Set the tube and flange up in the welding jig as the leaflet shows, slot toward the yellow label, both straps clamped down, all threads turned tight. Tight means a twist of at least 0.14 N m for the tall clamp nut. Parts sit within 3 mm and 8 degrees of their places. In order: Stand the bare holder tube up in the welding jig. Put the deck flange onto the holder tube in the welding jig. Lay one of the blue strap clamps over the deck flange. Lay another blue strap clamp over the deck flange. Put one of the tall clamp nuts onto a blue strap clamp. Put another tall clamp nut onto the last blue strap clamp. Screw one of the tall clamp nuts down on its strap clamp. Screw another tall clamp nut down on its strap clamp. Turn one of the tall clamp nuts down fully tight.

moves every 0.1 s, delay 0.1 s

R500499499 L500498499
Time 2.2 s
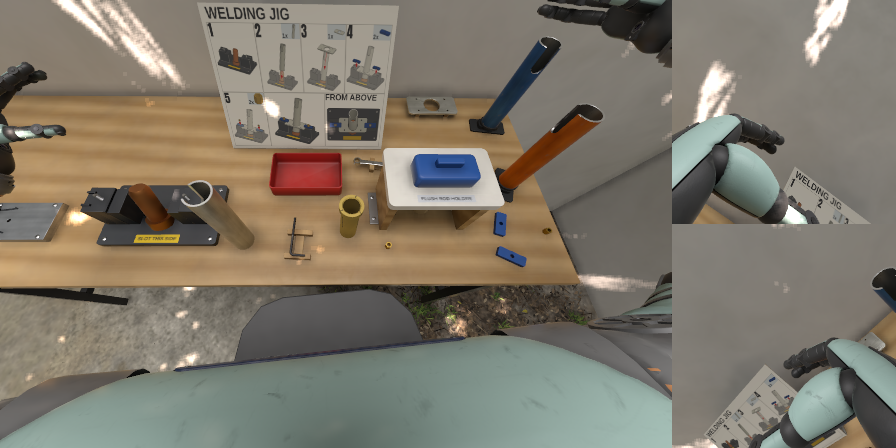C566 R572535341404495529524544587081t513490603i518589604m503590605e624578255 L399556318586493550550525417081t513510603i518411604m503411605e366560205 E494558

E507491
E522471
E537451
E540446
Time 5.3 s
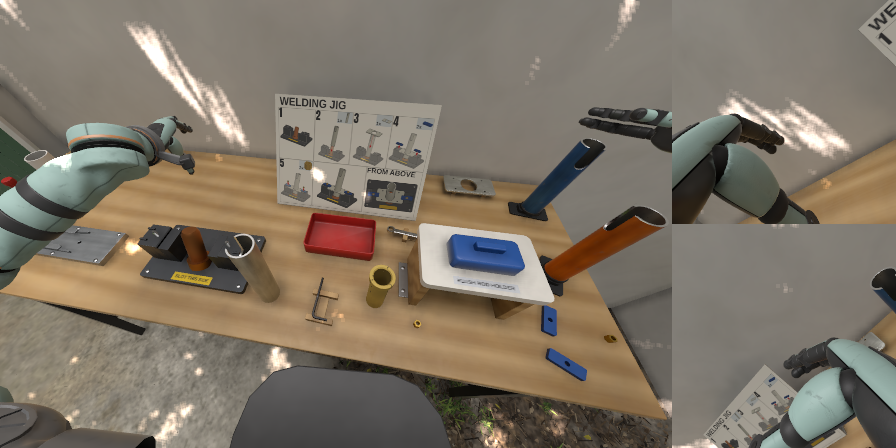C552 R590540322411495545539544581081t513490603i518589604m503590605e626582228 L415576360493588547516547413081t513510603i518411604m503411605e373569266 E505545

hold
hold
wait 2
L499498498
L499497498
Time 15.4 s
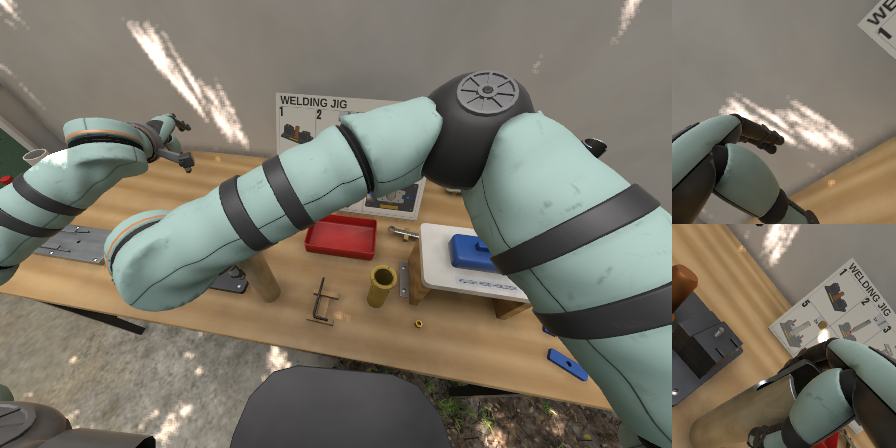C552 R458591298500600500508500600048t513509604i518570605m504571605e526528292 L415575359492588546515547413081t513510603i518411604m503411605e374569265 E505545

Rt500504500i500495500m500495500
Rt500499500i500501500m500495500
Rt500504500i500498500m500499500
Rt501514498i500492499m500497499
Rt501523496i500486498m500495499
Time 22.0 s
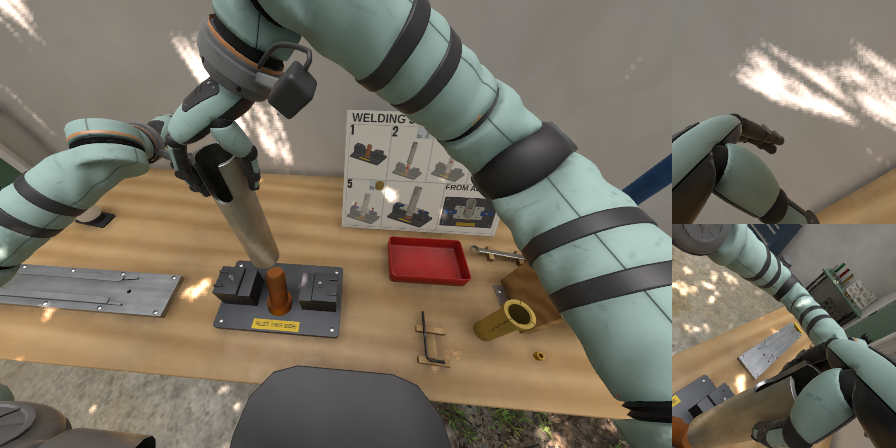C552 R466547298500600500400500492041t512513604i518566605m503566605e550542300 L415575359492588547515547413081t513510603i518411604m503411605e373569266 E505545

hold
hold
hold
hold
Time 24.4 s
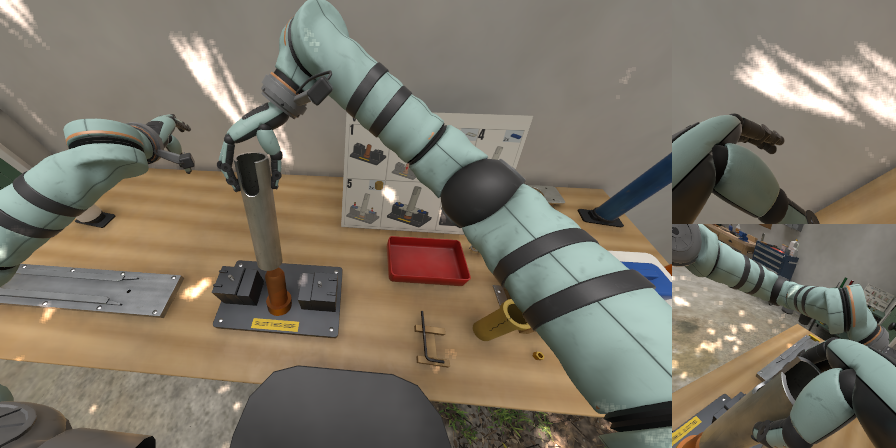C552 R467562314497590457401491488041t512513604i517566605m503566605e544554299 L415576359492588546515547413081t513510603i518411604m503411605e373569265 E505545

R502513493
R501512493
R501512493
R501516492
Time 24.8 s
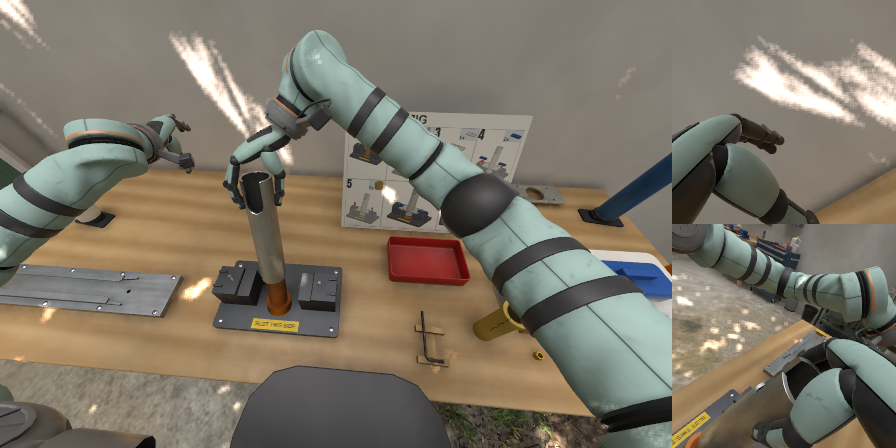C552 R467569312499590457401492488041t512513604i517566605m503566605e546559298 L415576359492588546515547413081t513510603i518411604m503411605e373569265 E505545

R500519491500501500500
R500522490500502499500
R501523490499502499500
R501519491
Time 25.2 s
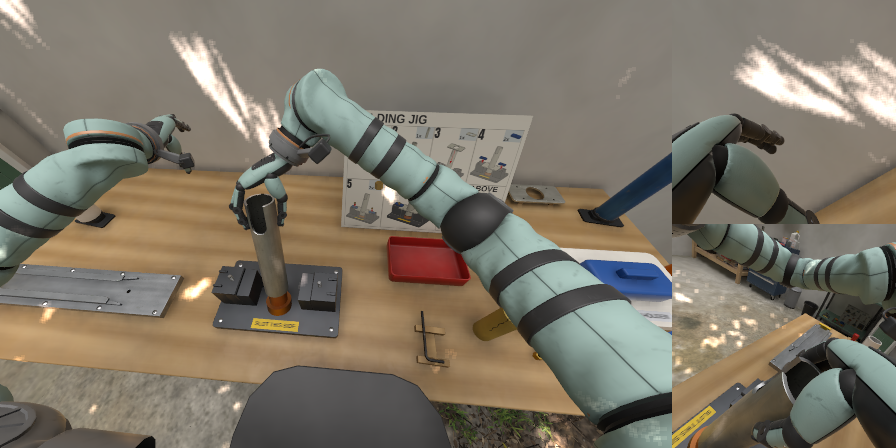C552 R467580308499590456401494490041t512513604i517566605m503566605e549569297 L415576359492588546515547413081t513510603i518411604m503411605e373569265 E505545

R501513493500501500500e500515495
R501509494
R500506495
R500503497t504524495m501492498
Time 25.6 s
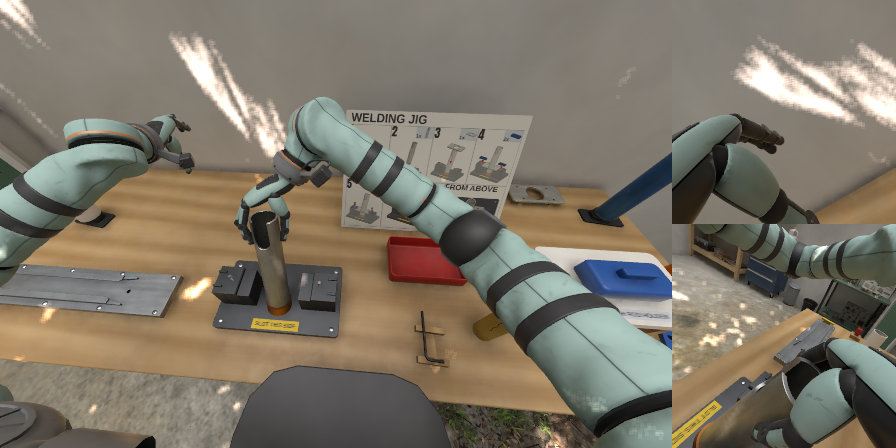C552 R467585306498590456401494491041t512513604i517566605m503566605e549574295 L415576359492588546515547413081t513510603i518411604m503411605e373569265 E505545

R501501497
hold
hold
R500501497500497501500
R501501497500495502500
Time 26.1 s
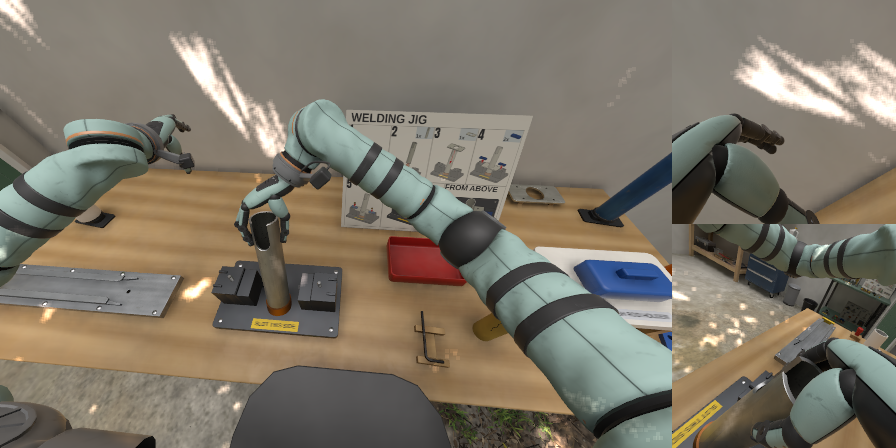C552 R466586306498590456401493490041t513512604i517565605m503566605e549574295 L415576359492588546515547413081t513510603i518411604m503411605e373569265 E505545

R501502496500495502500
R501502496500495502500
hold
Rt500525494m501493499
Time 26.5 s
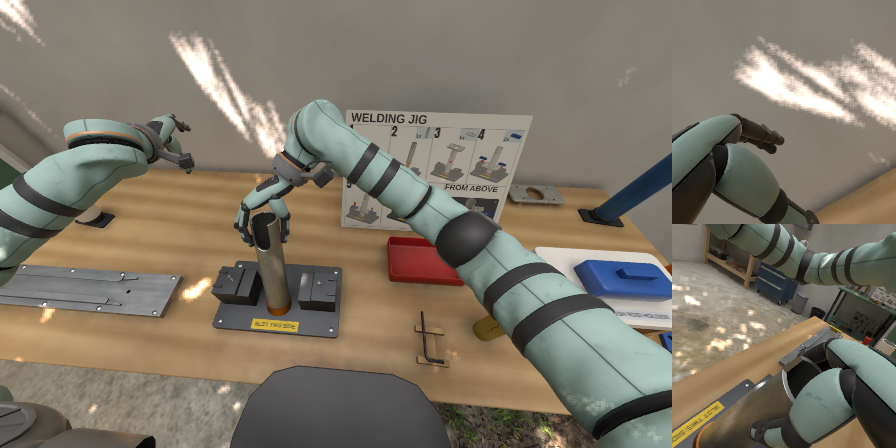C552 R467586305499590456402490483041t515512604i517565605m503565604e548574295 L415576359492588546515547413081t513510603i518411604m503411605e373569265 E505545

hold
hold
R501498499500500500500
hold
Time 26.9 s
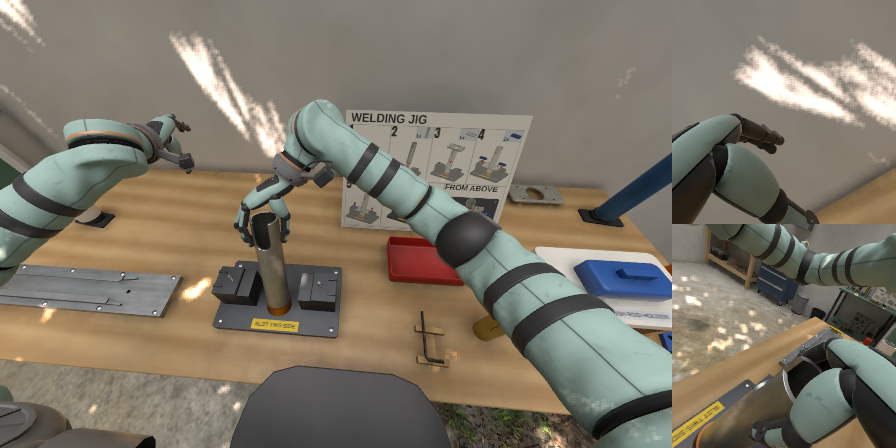C552 R467586306499590456402490483041t514512604i517565605m503566605e548574295 L415576359492588546515547413081t513510603i518411604m503411605e373569265 E505545

hold
hold
R501498499
hold
hold
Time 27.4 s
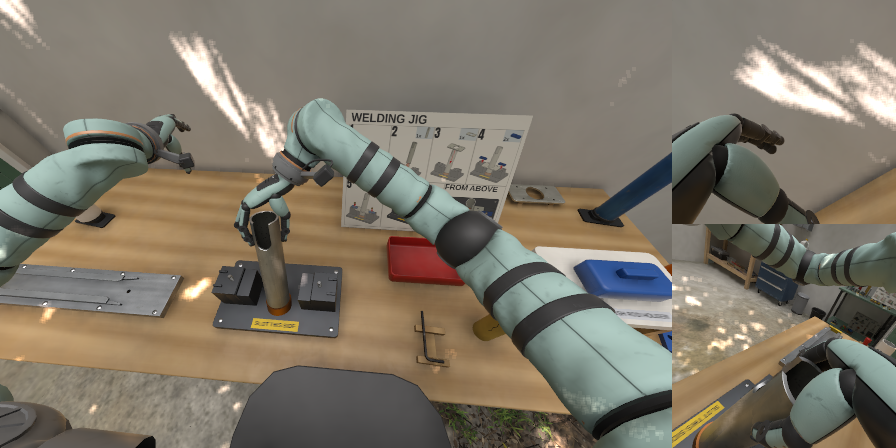C552 R467586306499590456402490483041t513512604i517566605m504566605e548574295 L415576359492588546515547413081t513510603i518411604m503411605e373569265 E505545

hold
Rt501517497i499489498m501494499
Rt500505500i500497500m500498500
Rt500499500i500501500m500501500
R501499498t500499500i500501500m500501500
Rt500499500i500502500m500502500
Rt500498500i500502500m500503500
Rt501494500i500506500m500507500
Rt501489500i500511500m500511500
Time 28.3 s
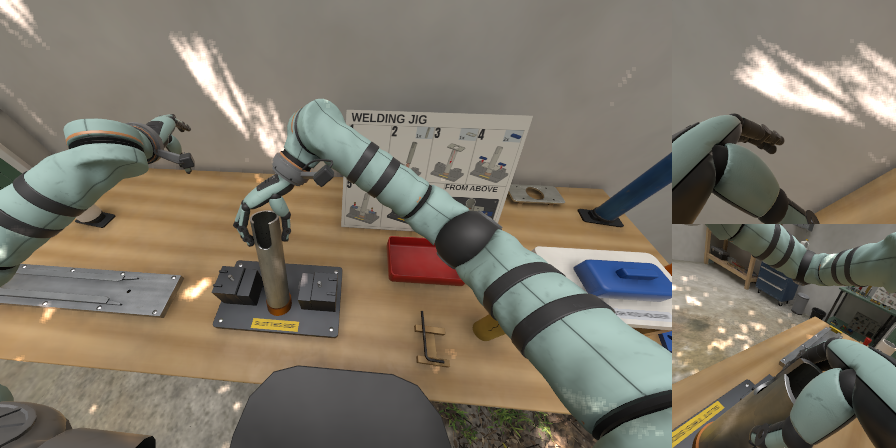C552 R467586306499590456402490483047t512509605i517568605m503569605e548574295 L415576359492588546515547413081t513510603i518411604m503411605e373569265 E505545

Rt500486500i500515500m500515500
Rt500488500i500512500
hold
Rt500498500
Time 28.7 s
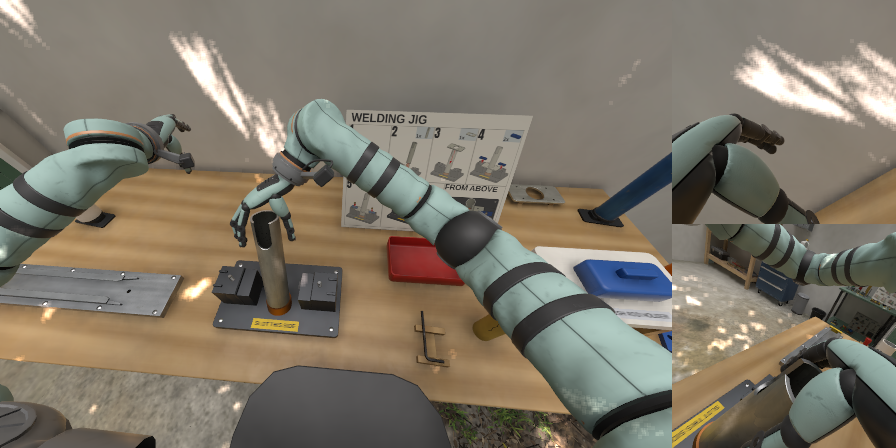C552 R467586306499590456402490483076t513495605i517583606m503583605e548574295 L415576359492588546515547413081t513510603i518411604m503411605e373569265 E505545

R501496499 L501495499
R501489501 L501486499500497499500
R501481504501499500500 L501474498501495497500
R501471508 L501461498501493496500
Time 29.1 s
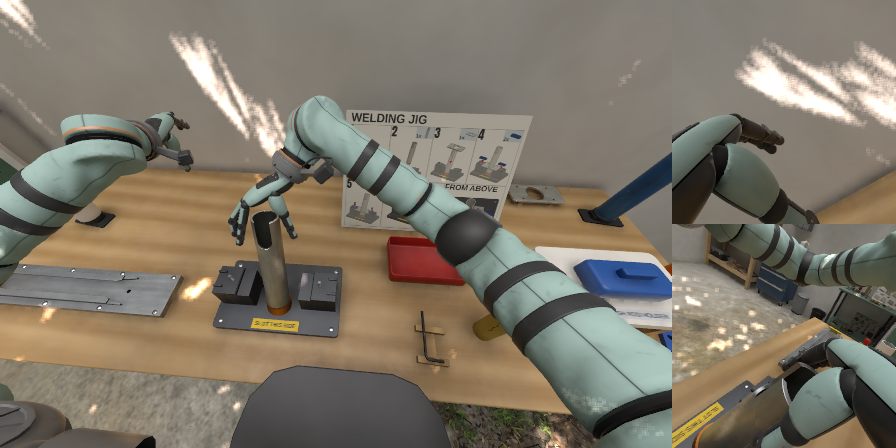C552 R467584306499590456402490483079t513493604i517585606m503585605e548572295 L415573359492588546517547413081t513510603i518411604m503411605e374568266 E505545

R505465511501501500500 L501452499501491495500
R515467514505507500500 L501445499501489495500
R528473516509512501500 L502441499501488495500
R540477517513517502500 L503440498501488494500
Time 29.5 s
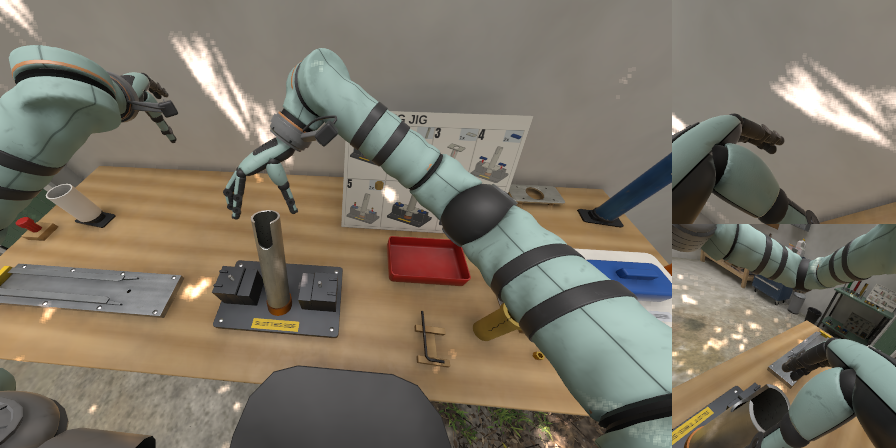C552 R471570313496592462401491489079t513493604i517585606m503585605e554562299 L415551359492588546535546418081t513510603i518411604m503410605e379557277 E505545

R548479519516520502500 L502442498501489494500
R550480519517522502500e549502495 L501448498502490495500
R549481518516522502500e545503491 L501458498502492496500
R547481519516522502500e542501489 L500470498501494498500
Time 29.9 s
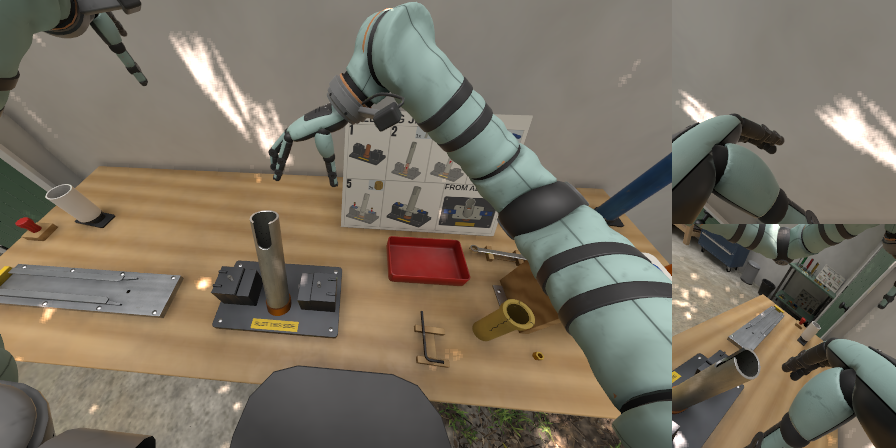C552 R488562321486598484402488514079t513493604i517585606m503585605e570562298 L414529359493588546550544425081t513510603i518411604m503410605e383547284 E505545

R547481519517522502500e540500487 L500480498501496499500
R549482518516522501500e537501485 L501490499
R551483518515522501500e534502483
R552485516514522502500e533504481 L501498498
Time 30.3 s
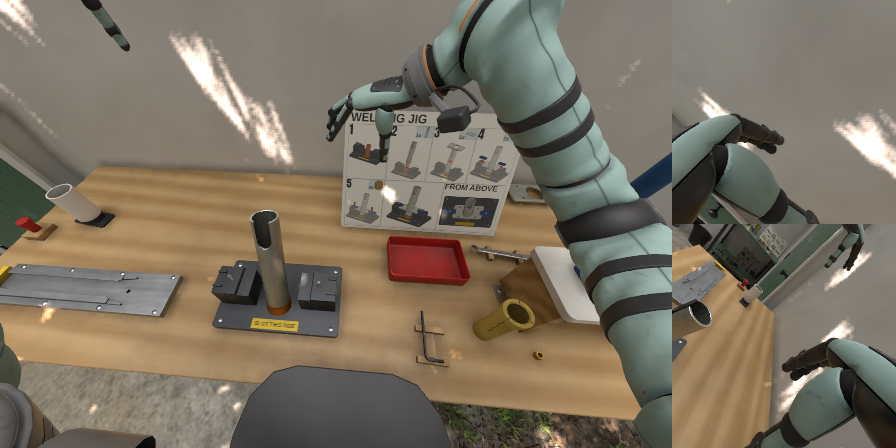C552 R509554331483597515412478542079t513493604i517585606m503585605e589562292 L414520359492588547556543429081t513510603i518411604m503410605e386541287 E505545

R552488514513522502500e531506480
R553491512511523501500e529507478
R554493510509523502500e526507477
R555496508507522503500e525507475
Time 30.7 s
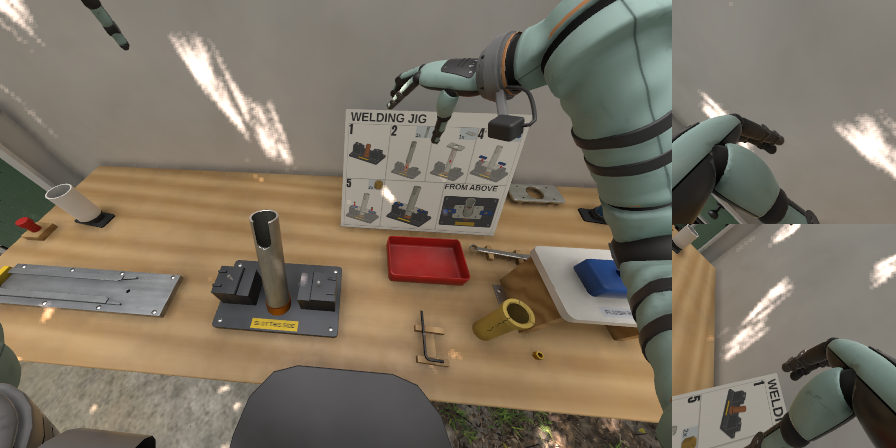C552 R536548339491591541435463566079t513493604i517585606m503585605e606565279 L414520359492588547555543429081t513510603i518411604m503410605e386541287 E505545

R556499506504522503500e523507475
R556501504502522503500e521506475
R556504502501521503500e520506474
R556505501501521504500e517506475
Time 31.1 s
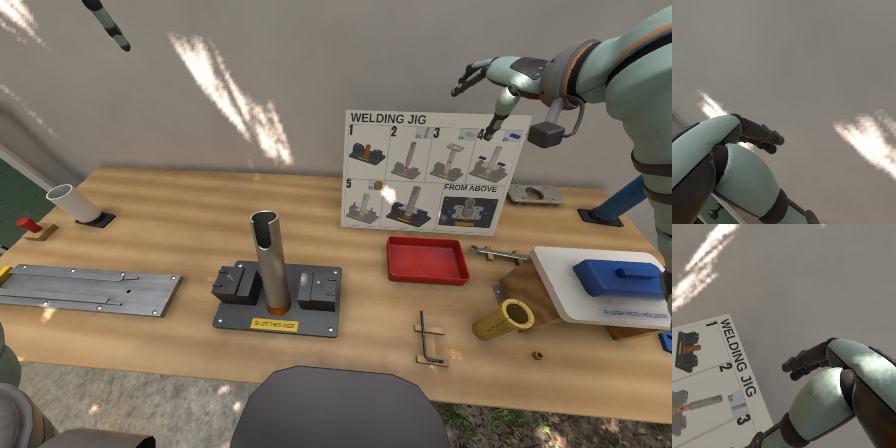C552 R558548342499588548458456580079t513493604i517585606m503585605e614567271 L414521359492588547555543429081t513510603i518411604m503410605e386541288 E505545

R556504501501521504500e514506476
R556504501500521504500e512504479
R554505501500520504500e509504482
R547505501500518504500
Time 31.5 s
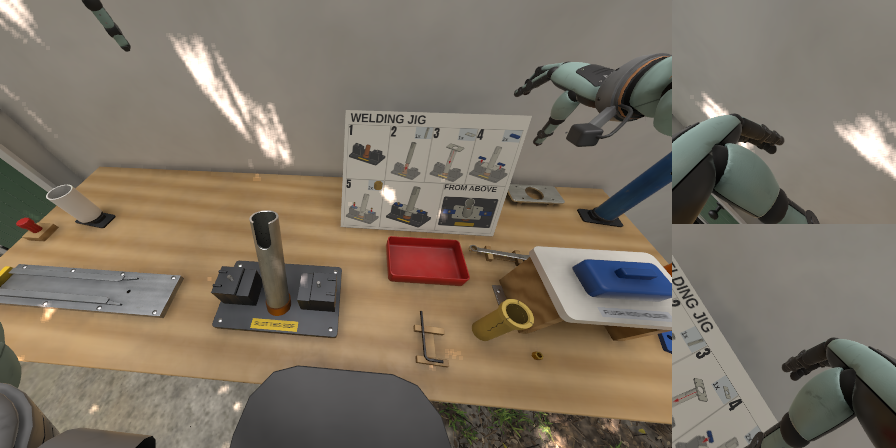C552 R583550343509587548488453588079t513493604i517585606m503585605e621569259 L414520359492588547555543429081t513510603i518411604m503410605e386541288 E505545

R538503501500515503500
R527503501500511502500
R517502500500507501500
R508500499
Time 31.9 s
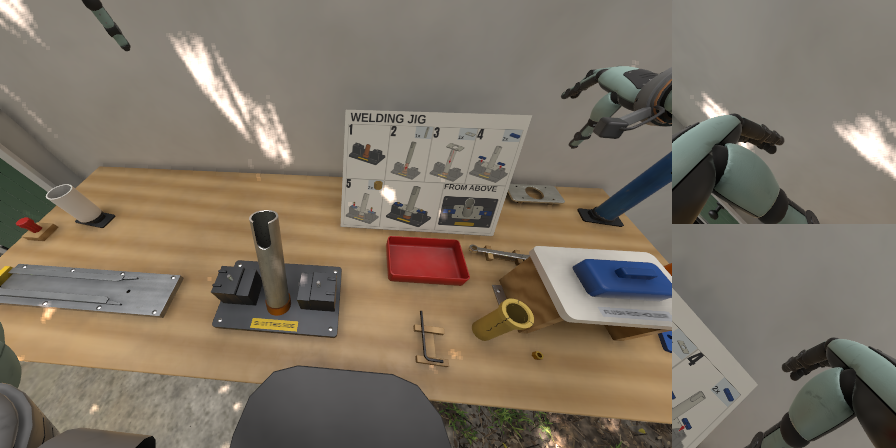C552 R600552343515588546510453588079t513493604i517585606m503585605e623570254 L414520359492588547555543429081t513510603i518411604m503410605e386541288 E505545

R502499499
hold
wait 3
R499499499
R498498499
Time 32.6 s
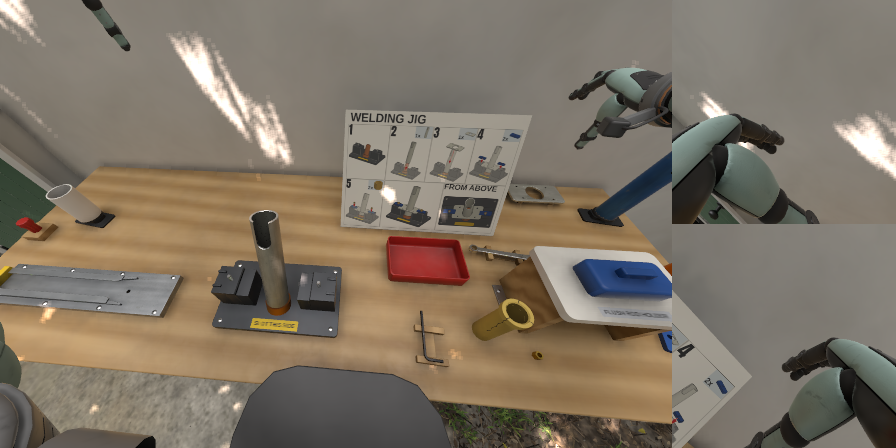C552 R602552343516588545512453587079t513493604i517585606m503585605e624570253 L414520359492588547555543429081t513510603i518411604m503410605e386541288 E505545

hold
hold
hold
B499496495
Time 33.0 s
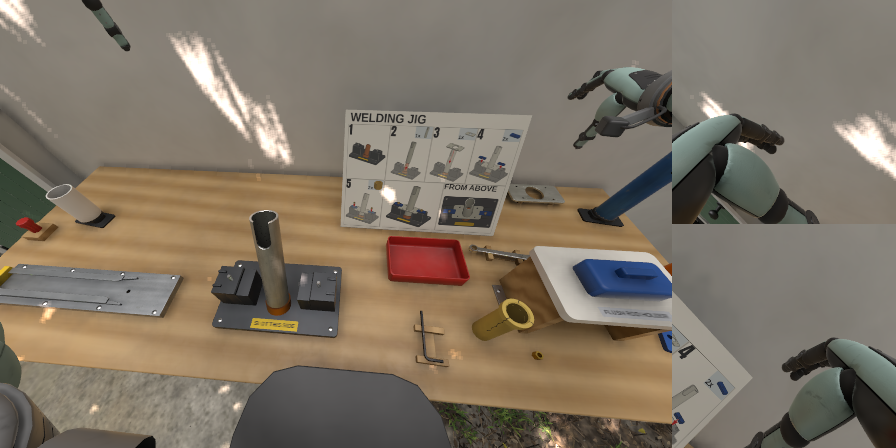C552 R602552343516588545512453587079t513493604i517585606m503585605e624570254 L414520359492588547555543429081t513510603i518411604m503410605e386541288 E505545

B498486483
B495473468
B492461454
B490452443
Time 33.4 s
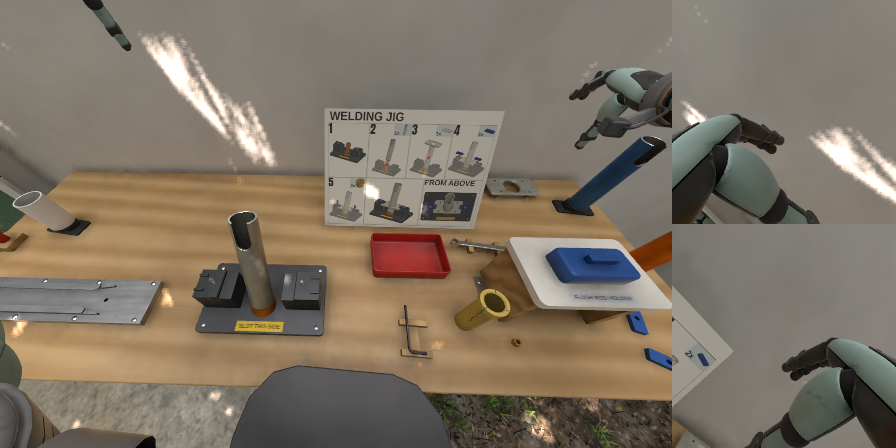C552 R603551343517588545512453587079t513493604i517585606m503585605e624570255 L415521359493588547556543429081t513510603i518411604m503410605e386541285 E505545

B488446436
B488443432
B488444434
B489450440
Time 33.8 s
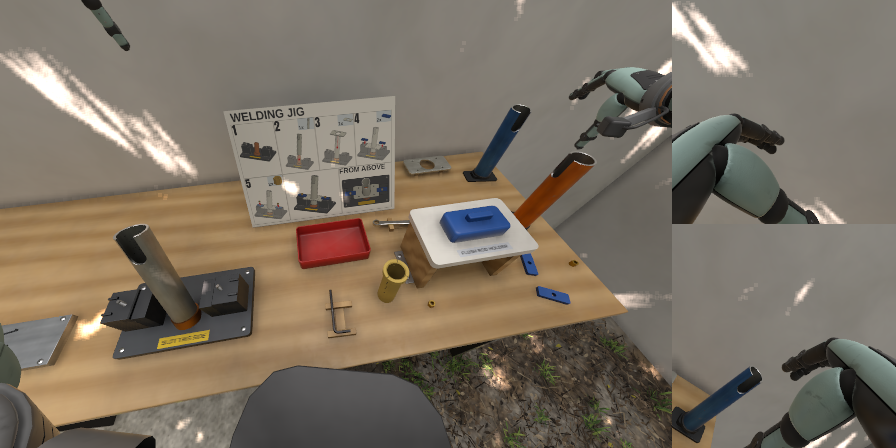C552 R602552343516588545512453587079t513493604i517585606m503585605e619570257 L414520359492588547555543429081t513510603i518411604m503410605e380541285 E505545

B491458449
B494468462
B496481478
B500492490
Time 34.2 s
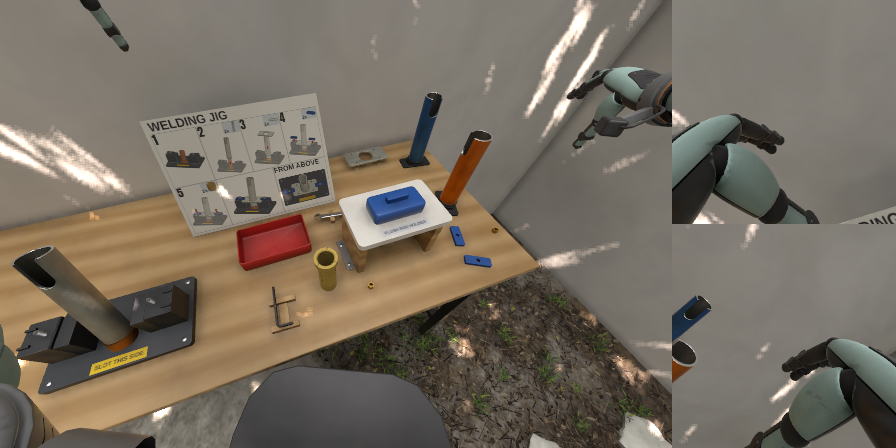C552 R601552344515588545512453587079t513493604i517585606m503585605e620570256 L414520359491588547555544429081t513510603i518411604m503410605e382541287 E505545

B506493487
B512485474
B518476459
B524468447
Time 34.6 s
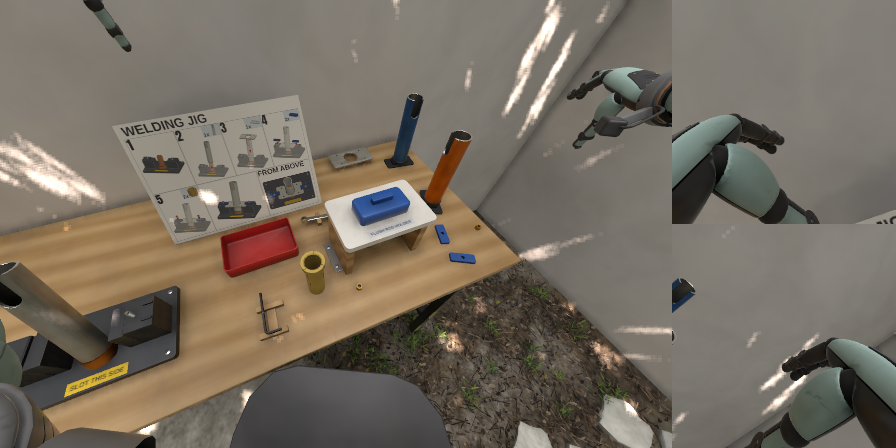C552 R603551344517588545512453587079t513493604i517585606m503585605e627570255 L415521360493588547556543429081t513510603i518411604m503410605e390541289 E505545

B528461438
B529458433
B529459432
B528461436
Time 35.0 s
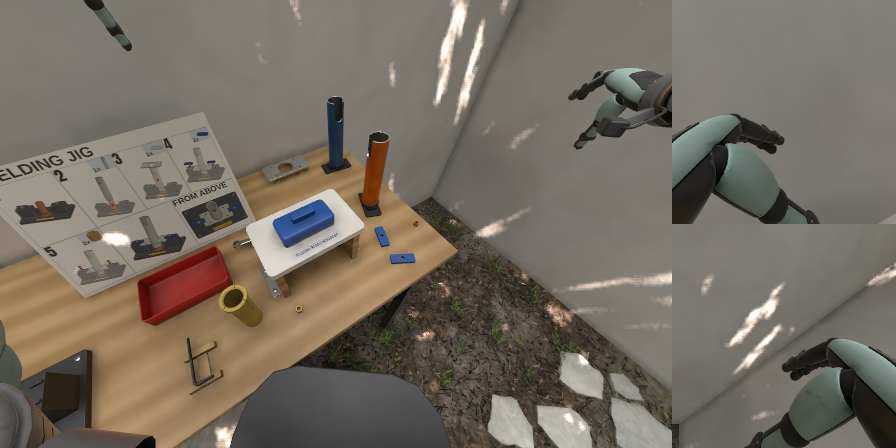C553 R602553343515588545512453587079t513493604i517585606m503585605e623570252 L414520359492588547555543429081t513510603i518411604m503410605e385541286 E505545

B524466444
B519473455
B514481468
B507491484
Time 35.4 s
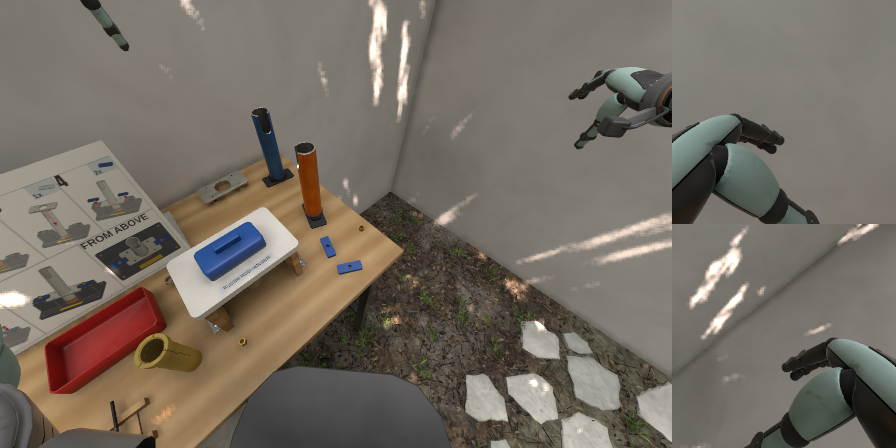C552 R601553343515588545512453587079t513493604i517585606m503585605e622570252 L414520358491588547555543429081t513510603i518411604m503410605e384541286 E505545

hold
hold
hold
hold
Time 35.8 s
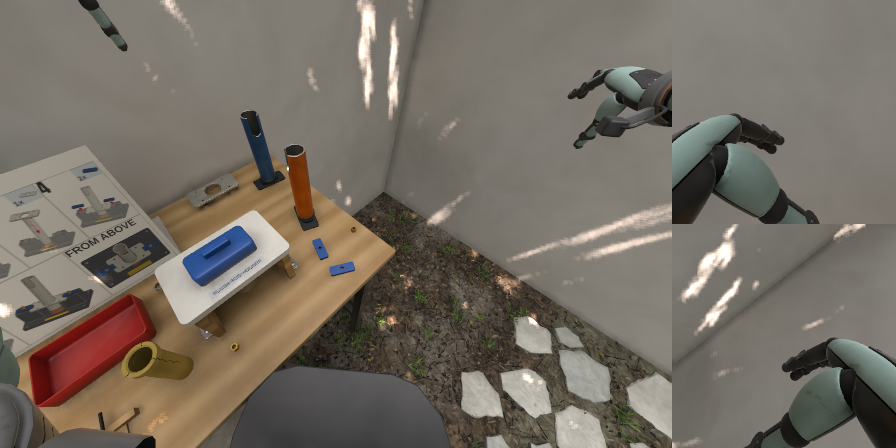C552 R602551343516588545512453587079t513493604i517585606m503585605e625570254 L414520359492588547556543429081t513510603i518411604m503410605e387541288 E505545

hold
hold
hold
hold
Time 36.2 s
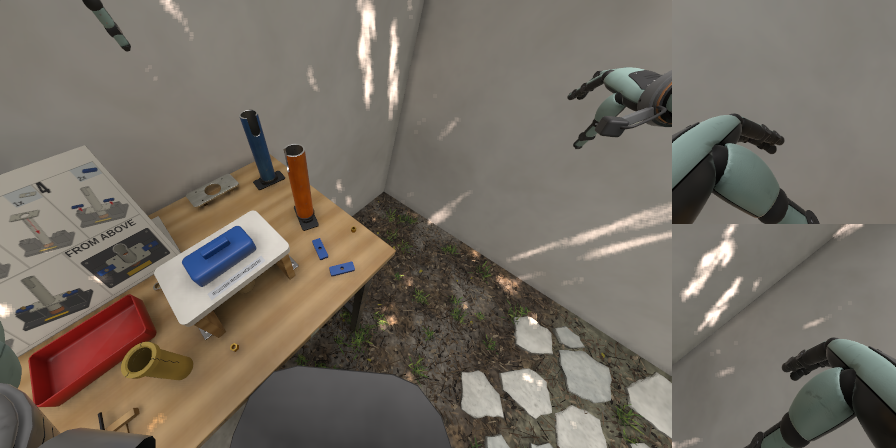C552 R602552343516588545512453587079t513493604i517585606m503585605e623570253 L414520359492588547555543429081t513510603i518411604m503410605e386541287 E505545

hold
hold
Lm500502500
Li498500500m500517498
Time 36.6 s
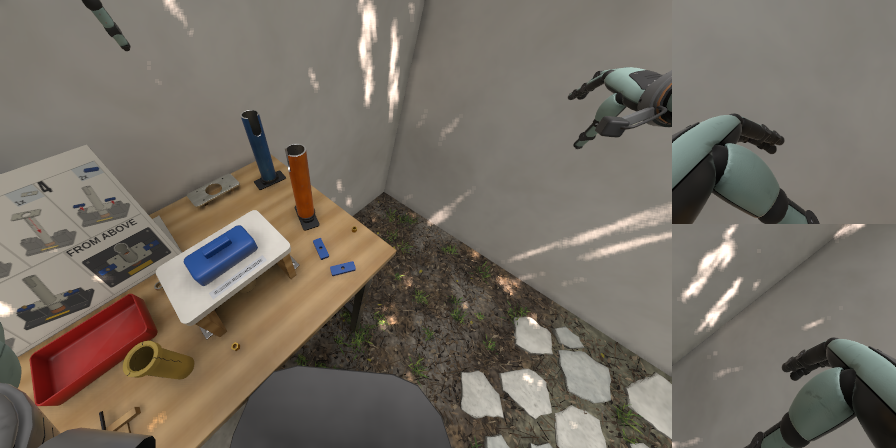C552 R602552343516588545512453587079t513493604i517585606m503585605e624570254 L414520359492588547555543429081t513510603i518411604m503411605e386541288 E505545

Li496500500m500540486
Li496500500m501548466
Li497500500m502535461
Lm502515471
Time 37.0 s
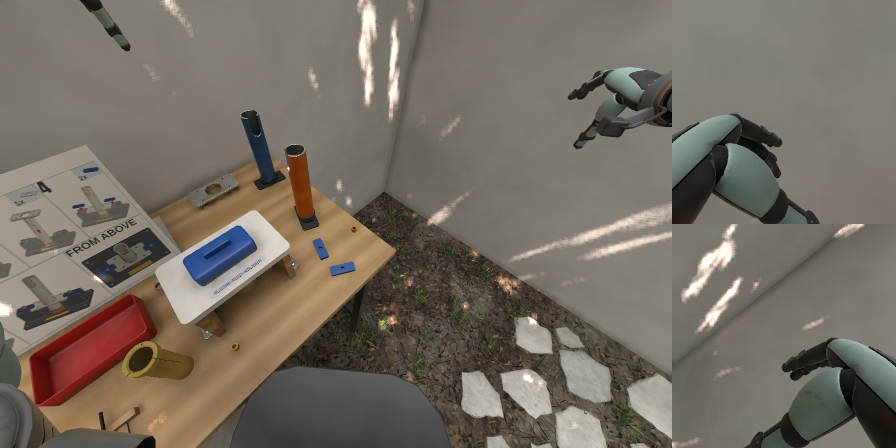C552 R602552343516588545512453587079t513493604i517585606m503585605e624570254 L414520359492588547555543429062t513510603i514411604m504460576e386541288 E505545

Lm501503487
hold
hold
Lm500500499e496493495
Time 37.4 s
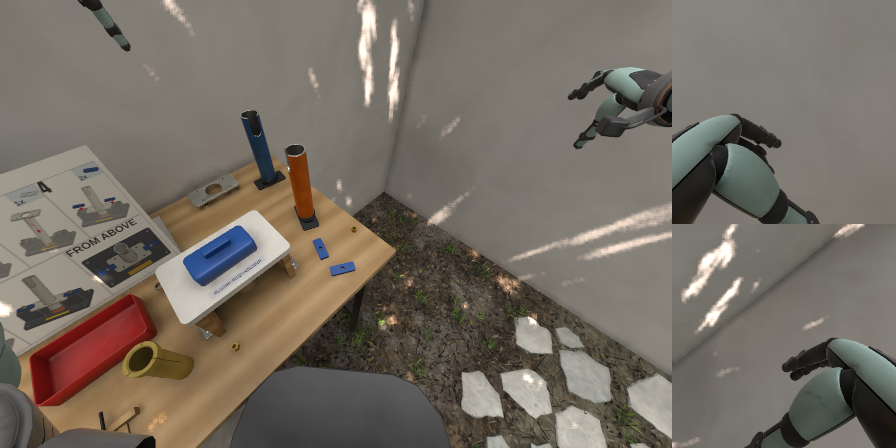C552 R602552343516588545512453587079t513493604i517585606m503585605e624570254 L414520359492588547555543429061t513511603i513411604m505463563e386541288 E505545

Le491480487
L500498498e490474484
Le492476483
Le494476484
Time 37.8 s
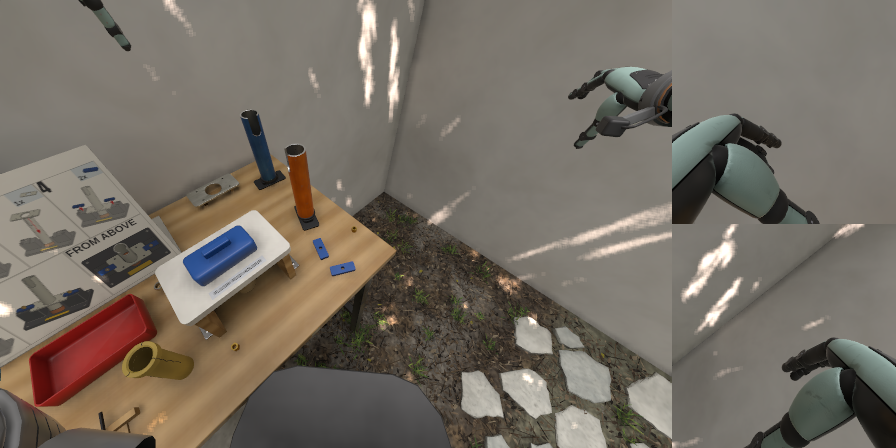C552 R602552343516588545512453587079t513493604i517585606m503585605e624570254 L415520359491588547555543429061t513511603i513411604m505463562e382531281 E505545

Le496477485
Le498482489
hold
hold
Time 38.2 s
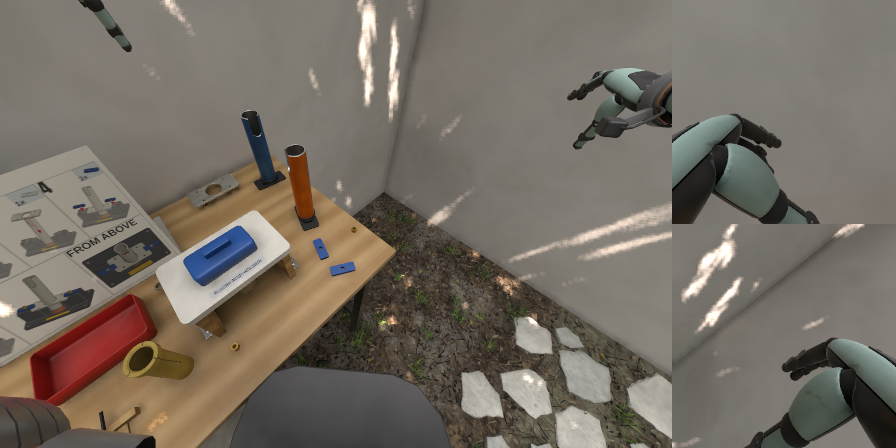C552 R602552344516588545512453587079t513493604i517585606m503585605e624570254 L415521359492588547555543429061t513511603i513411604m505463562e381524276 E505545

hold
hold
L497509501
L495521503501499500500
L493531505501498500500
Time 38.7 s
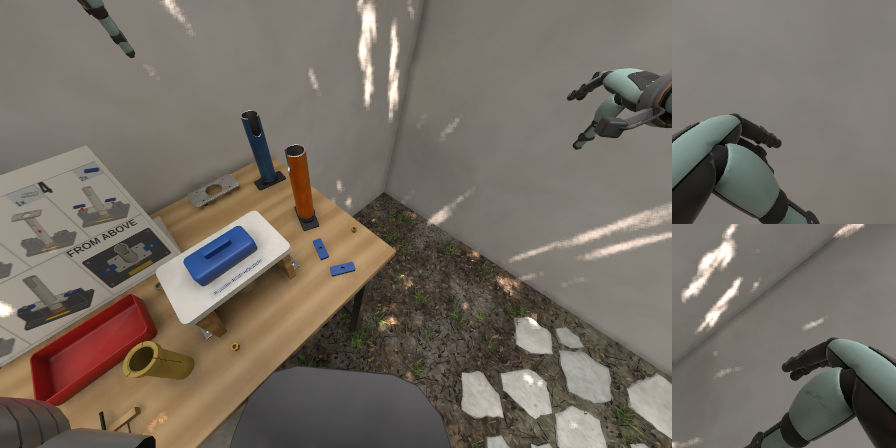C552 R602552344516588545512453587079t513493604i517585606m503585605e623570254 L414524360492588547556543429061t513511603i513411604m505463562e380525276 E505545

L491540507500498500500
L490547509500498499500
L490551510499498498500
L489552510498498497500e497513500
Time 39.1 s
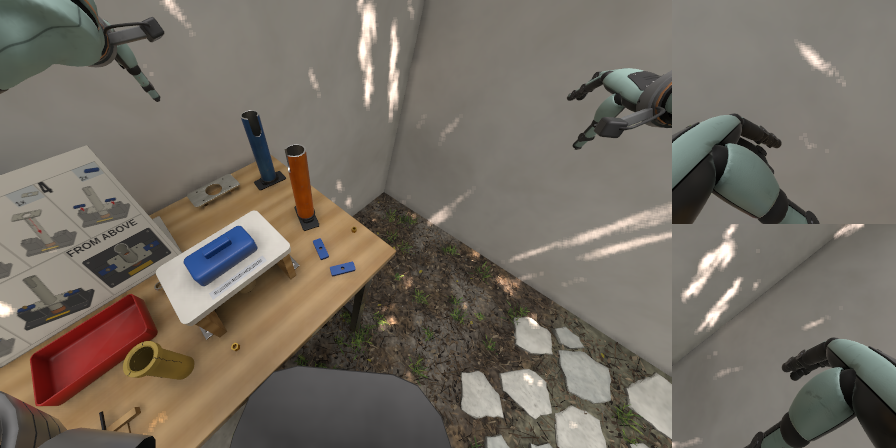C552 R602552344516588545512453587079t513493604i517585606m503585605e624570254 L410543364491588547558543431061t513511603i513411604m505463562e377531274 E505545

L489552510497498497500
L489551510495498496500
L488551511494498494500
L488551511493498493500
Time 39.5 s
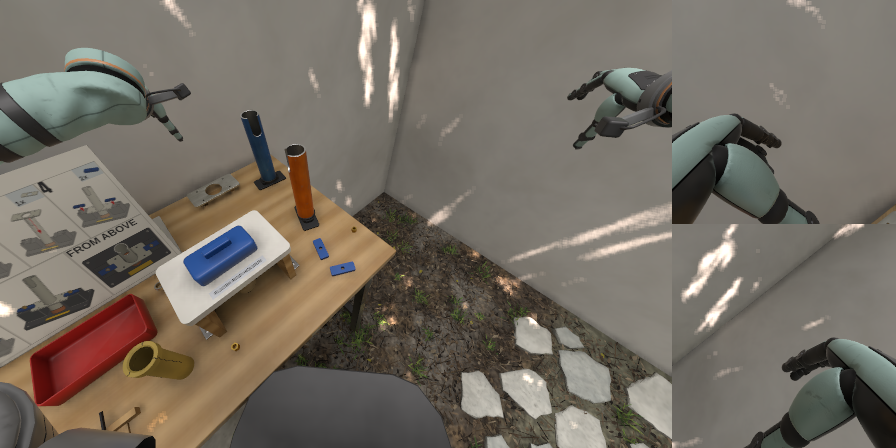C552 R602552343516588545512453587079t513493604i517585606m503585605e624570254 L405567369495591541563535430061t513511603i513411604m505463562e376537274 E505545

L489551511491499493500
L489551511489499492500
L489549511489499491500
L490543510490499492500
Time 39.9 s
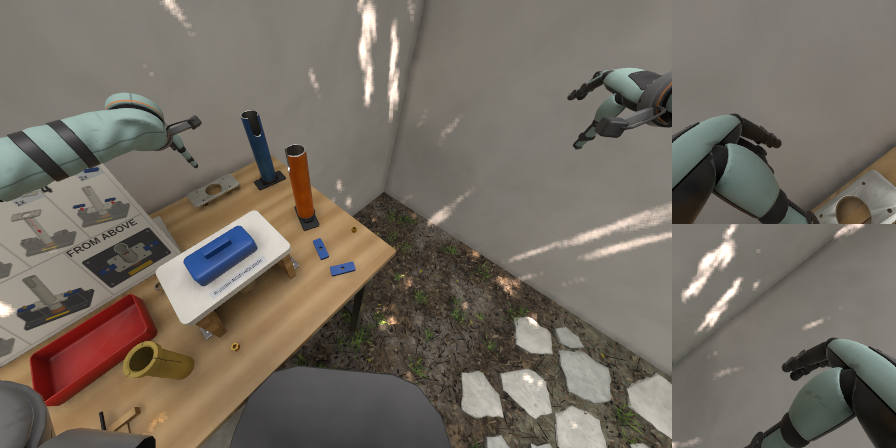C552 R602552343516588545512453587079t513493604i517585606m503585605e624570254 L401591374505596527567516428061t513511603i513411604m505463562e378546278 E505545

L492535508492500493500
L494524505494500495500
L496514503496500497500
L499506500498500498500e504501505
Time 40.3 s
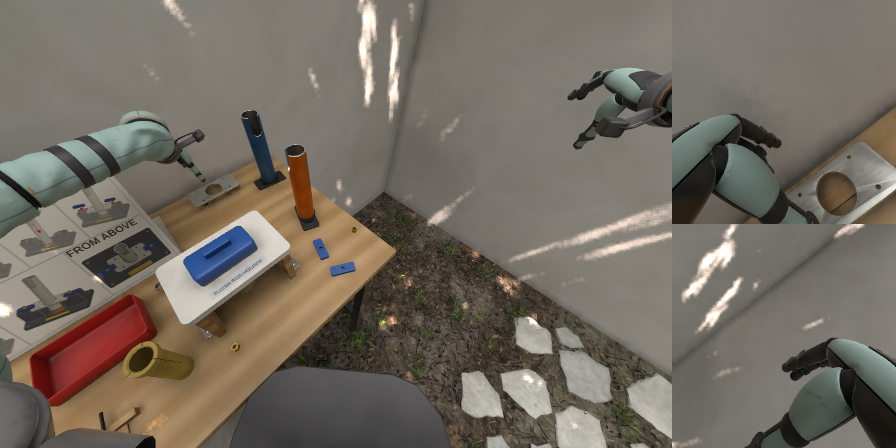C552 R602552343516588545512453587079t513493604i517585606m503585605e624570253 L397606377515598514568501427061t513511603i513411604m505463562e382554283 E505545

hold
L500498499
hold
L500500500
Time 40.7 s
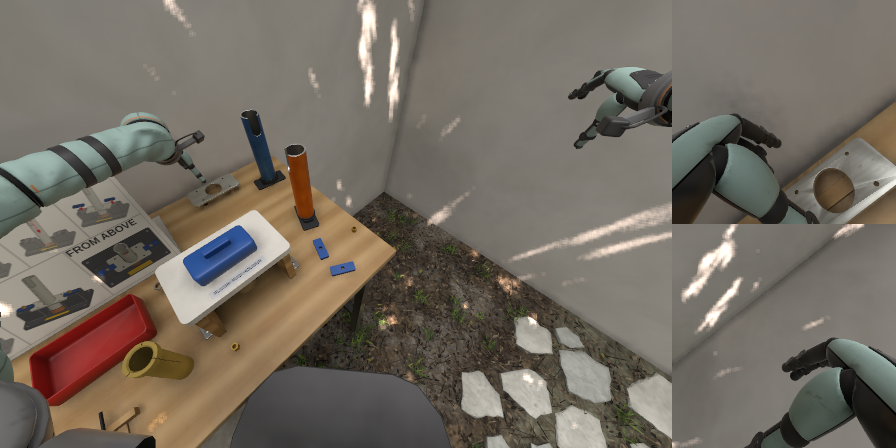C552 R602552343516588545512453587079t513493604i517585606m503585605e624570253 L397607377515598514569500427061t513511603i513411604m505463562e382553283 E505545

L501508502
L503518505
L504527508501499500500
L504531509501499501500
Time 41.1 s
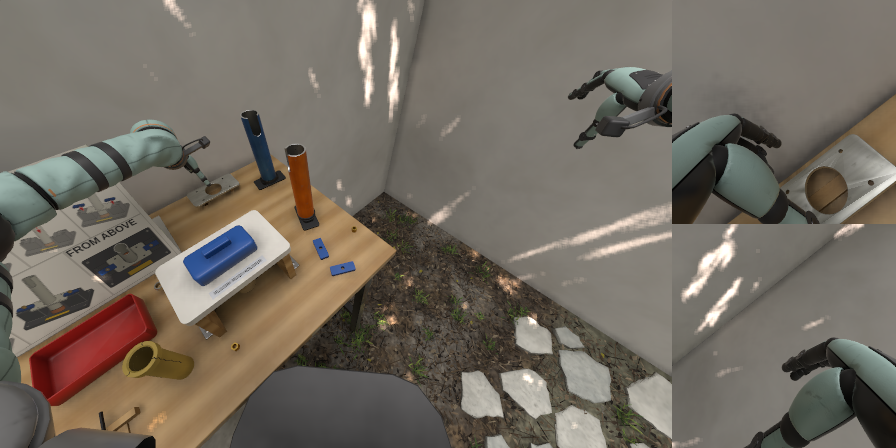C552 R602552343516588545512453587079t513493604i517585606m503585605e624570254 L398613379515598514569500427061t513511603i513411604m505463562e384555285 E505545

L503527506
L501521502
L500516500
L500513499
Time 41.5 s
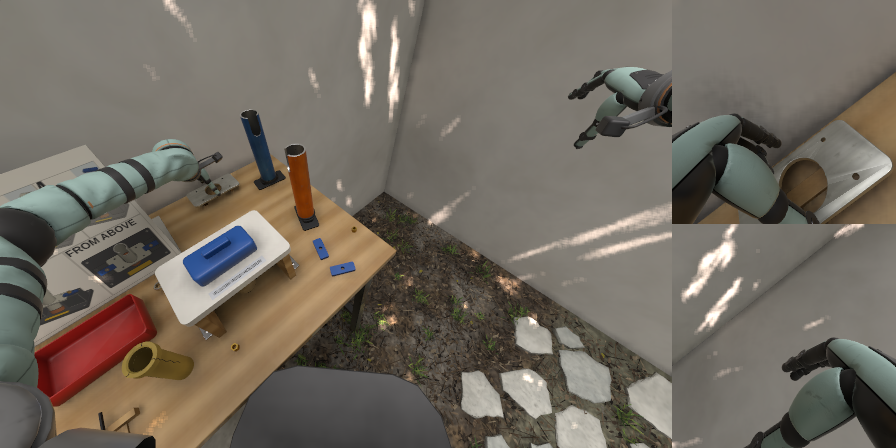C552 R602552343516588545512453587079t513493604i517585606m503585605e624570253 L399625382515598514569500428061t513511603i513411604m505463562e388563288 E505545

L500506499
L500501499
hold
hold
hold
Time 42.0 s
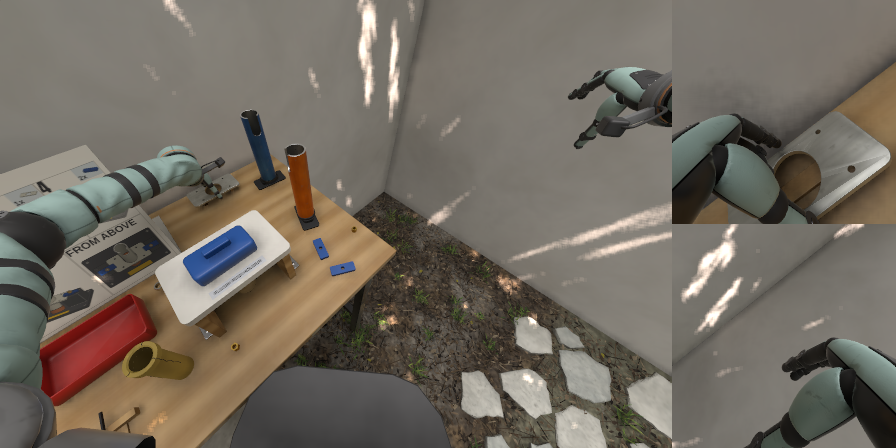C552 R602552343516588545512453587079t513493604i517585606m503585605e624570253 L399628382515598515569501428057t513508604i513413605m505463562e389565288 E505545

hold
Lt500495501i500504501
hold
Lt500495501i500505501
Lt500493500i500507500
hold
Lt500495500
Lt500496501i500505501
Lt500490502i500511502m500500498
Lt500483502i500518502m500500497
